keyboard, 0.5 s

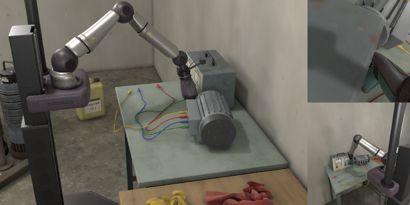R 191 958 1849, 22 86 47, 17 44 -88, 2, tips 18 34 107, 20 56 110, 7 46 61, -10 44 55, -23 42 50. Base. Camera 1010, -1 46 89, 100 2 0

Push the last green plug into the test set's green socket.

> a5 r14 s4 z23 thumb -1 -14 1 index -2 19 -1 middle 0 -2 10 ring 0 -3 6 little 2 -3 7
